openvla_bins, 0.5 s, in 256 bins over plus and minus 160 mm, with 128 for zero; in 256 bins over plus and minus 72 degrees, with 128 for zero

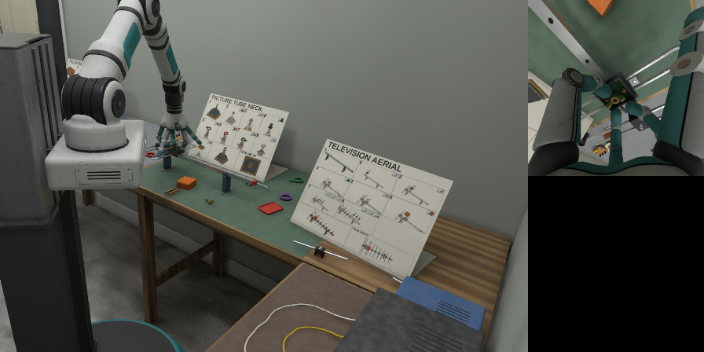R -358 -112 1622, -8 91 41, -82 -30 50, 30, tips 0 -24 133, 112 -36 130, 13 19 133, -13 19 133, -106 -35 135. Base. Camera 676, 7 -91 -40

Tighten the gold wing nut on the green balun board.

123 121 129 130 127 130 62 128 125 128 128 128 128 130 130 128 125 131 128 125 127 125 128 128 128
